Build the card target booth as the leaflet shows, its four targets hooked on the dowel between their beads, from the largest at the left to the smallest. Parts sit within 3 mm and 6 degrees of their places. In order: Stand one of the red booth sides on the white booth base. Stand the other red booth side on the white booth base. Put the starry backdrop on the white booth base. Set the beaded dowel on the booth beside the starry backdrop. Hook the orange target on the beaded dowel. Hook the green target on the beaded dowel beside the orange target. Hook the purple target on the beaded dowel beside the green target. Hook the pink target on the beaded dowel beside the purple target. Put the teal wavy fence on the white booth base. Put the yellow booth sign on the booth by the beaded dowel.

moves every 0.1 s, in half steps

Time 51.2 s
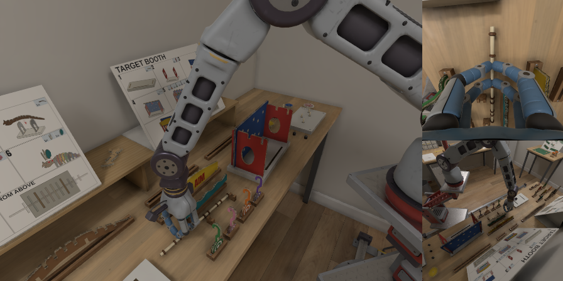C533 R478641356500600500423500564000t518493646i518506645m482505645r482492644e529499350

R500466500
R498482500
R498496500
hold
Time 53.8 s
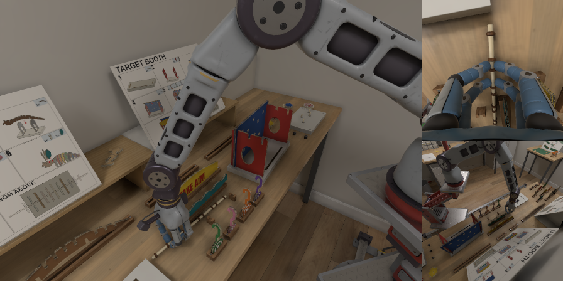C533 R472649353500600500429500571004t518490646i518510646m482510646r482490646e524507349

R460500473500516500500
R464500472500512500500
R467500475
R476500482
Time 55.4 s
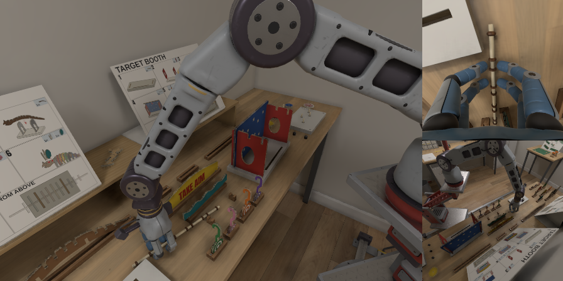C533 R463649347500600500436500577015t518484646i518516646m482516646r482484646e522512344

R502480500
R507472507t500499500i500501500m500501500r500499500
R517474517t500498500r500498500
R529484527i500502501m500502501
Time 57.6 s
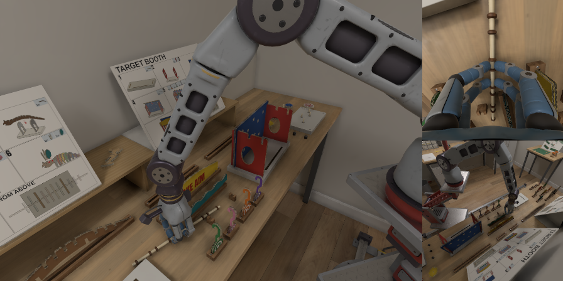C533 R475649357500600500435500576004t518490646i518510646m482510646r482489646e525506351

Rm500496499
hold
R500498500
R500492500
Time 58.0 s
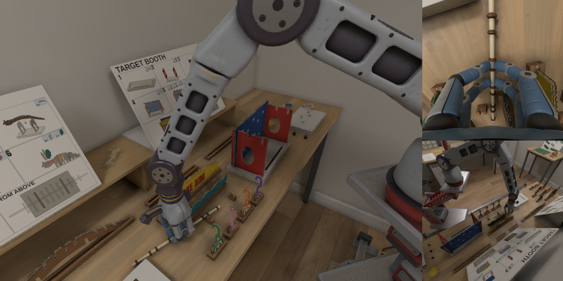C533 R475649357500600500435500576004t518490646i518510646m482510646r482490646e525506351

R500484500
R500476500
R500472500
R500470500
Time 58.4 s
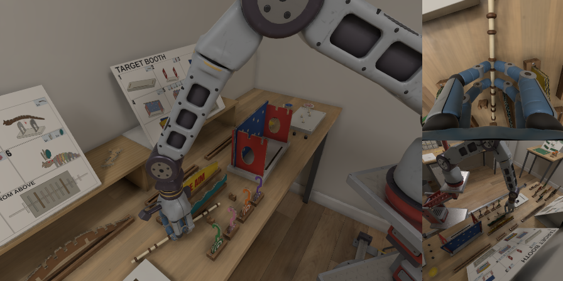C533 R475645357500600500435500576004t518490646i518510646m482510646r482490646e527503351

R498476500
R498486500
hold
hold
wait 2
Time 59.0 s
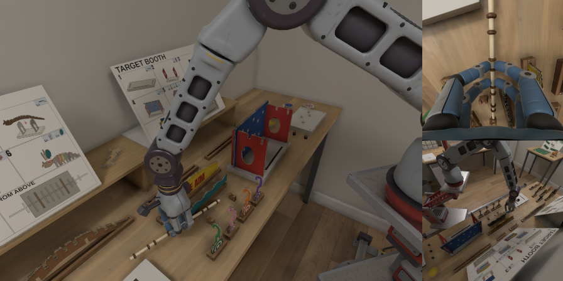C533 R475641357500600500435500576004t518490646i518510646m482510646r482490646e528501351

R502478500
R507454503
R517434513
R528432530
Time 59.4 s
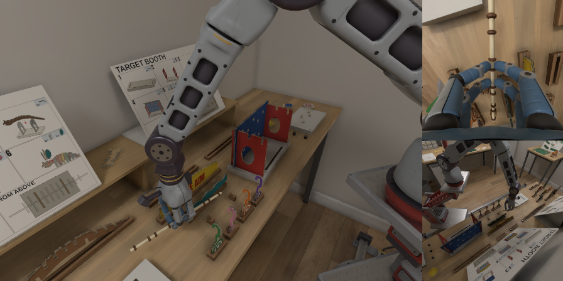C533 R477632359500600500435500576004t518490646i518510646m482510646r482490646e532495351

R541424545
R549420556
R556416561
R556418563
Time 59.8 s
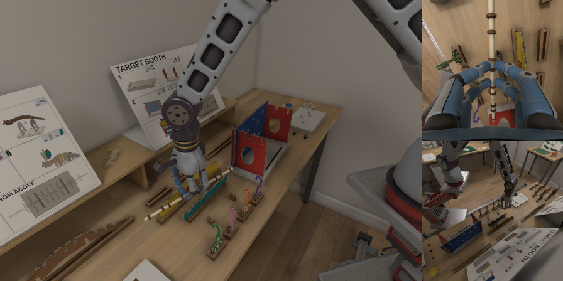C533 R487616370500600500435500576004t518490646i518510646m482510646r482490646e543481356

R561422568500498500500
R562430572r500505498
R567438577
R570450581502496498500
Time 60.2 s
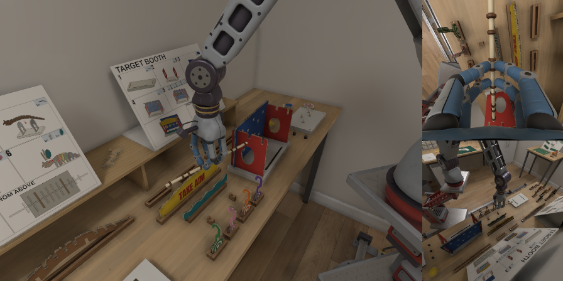C533 R500602385499600500434500575004t518490646i518510646m482510646r482490646e558470362

R572462584502496500500
R575472586502494500500
R575482590502494500500
R576492592504494499500
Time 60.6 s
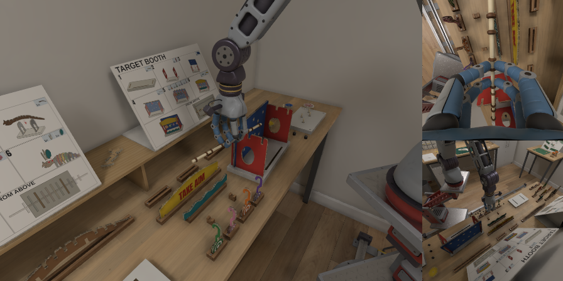C533 R515597402499600501431499572004t518490646i518510646m482510646r482490646e569464369

R576500592504492501500
R578502592505490503500
R578502592507486505500
R575504590509484506500
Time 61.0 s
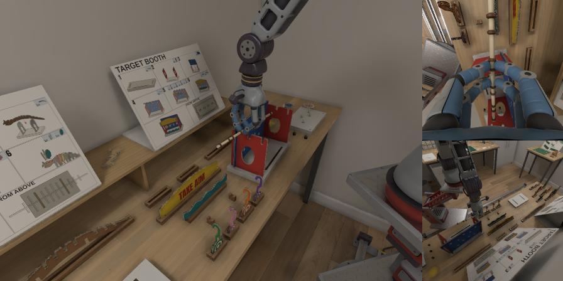C533 R531598421496600504425494566004t518490646i518510646m482510646r482490646e578463377

R573506588512482510500
R570508585512480510500
R557506569510482510500
R541506547508486509500
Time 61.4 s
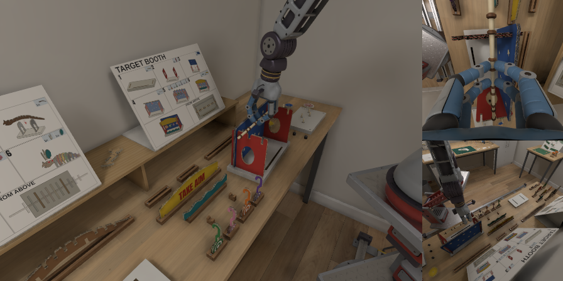C533 R543599436487599510419484556004t518490646i518510646m482510646r482490646e586462384

R521504525505492505500
hold
hold
R500500500502500498500
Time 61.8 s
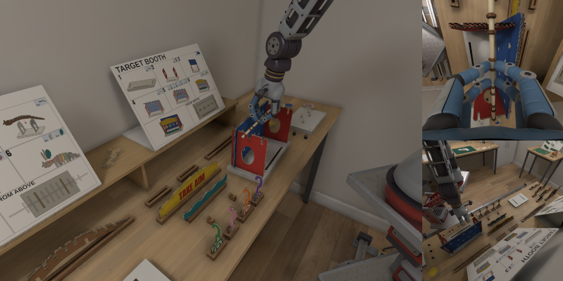C533 R545599438486598511417482554004t518490646i518510646m482510646r482490646e587462385

hold
hold
hold
R508502513
R515504528
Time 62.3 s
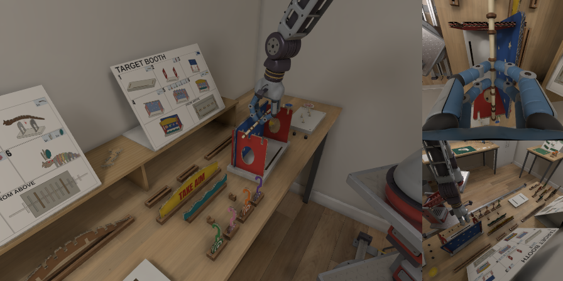C533 R546599439487598511417483553004t518490646i518510646m482510646r482490646e587462386

R521508537
R518510533
R515514528
R509516519
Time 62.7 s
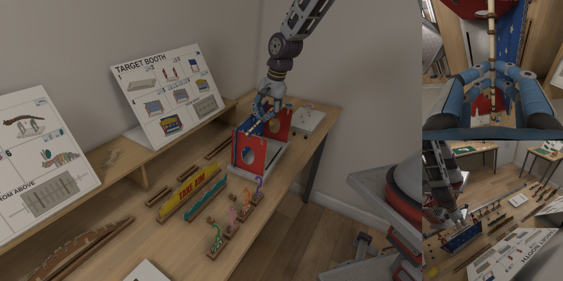C533 R549601446487598511417483553004t518490646i518510646m482510646r482490646e588464390

R506522509
R503524504
R500524500
R500522500
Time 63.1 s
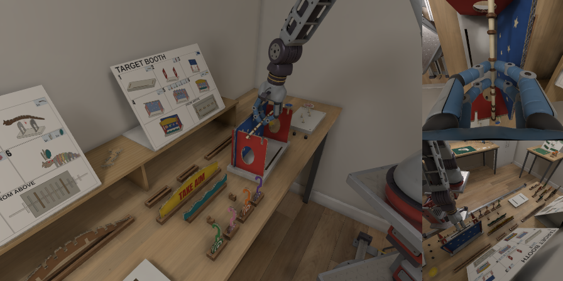C533 R550606447487598511417483553004t518490646i518510646m482510646r482490646e587467394

R500516498
hold
hold
hold
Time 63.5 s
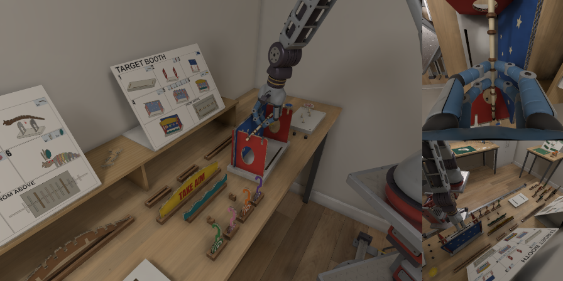C533 R550608447487598511417483553004t518490646i518510646m482510646r482490646e586468395

R500498500t500502500i500497499m500497499r500504499
Rt500501500i500499500m500499500r500501500
Rt500499500i500501500m500501500r500499500
hold
Ri500501500m500501500r500499500
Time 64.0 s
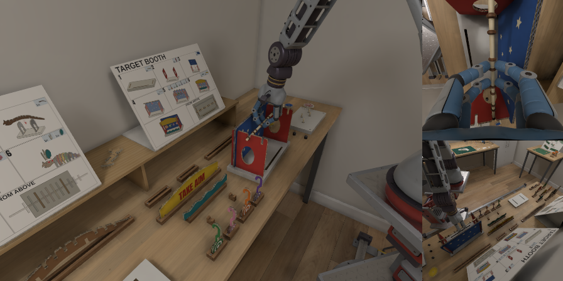C533 R550608447487598511417483553007t518489646i518512647m482511646r482489646e586468394

Rt500499500i500501500m500501500r500499500
Rt500497500i500503500m500503500r500497500
Rt500495500i500505500m500505500r500495500
Rt500495500i500505500m500505500r500495500
hold
